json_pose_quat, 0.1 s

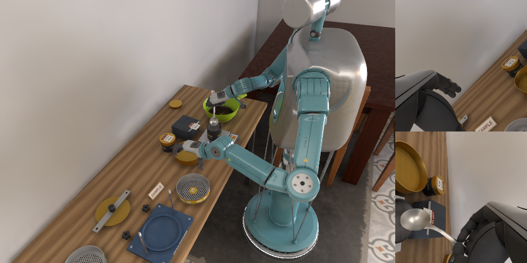R 442 -114 196, 35 -45 -82, 89 42 15, 0, tips 18 36 106, 19 54 108, 6 36 92. L 452 329 248, 28 -10 -95, -90 32 -30, 96, tips 15 12 123, 21 -106 124, 4 -106 125. Base. Camera 189 1081 1076, 21 -73 -65, -97 -23 -6
{"right": {"position": [0.442, -0.114, 0.196], "rotation": [0.282, 0.528, 0.795, -0.095], "gripper": 0.000, "thumb": [0.018, 0.036, 0.106], "index": [0.019, 0.054, 0.108], "middle": [0.006, 0.036, 0.092]}, "left": {"position": [0.452, 0.329, 0.248], "rotation": [0.087, -0.569, 0.808, -0.124], "gripper": 0.096, "thumb": [0.015, 0.012, 0.123], "index": [0.021, -0.106, 0.124], "middle": [0.004, -0.106, 0.125]}, "base": [0.000, 0.000, 0.000]}

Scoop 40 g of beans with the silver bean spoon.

{"right": {"position": [0.443, -0.124, 0.198], "rotation": [0.271, 0.526, 0.801, -0.092], "thumb": [0.018, 0.038, 0.105], "index": [0.020, 0.051, 0.106]}}
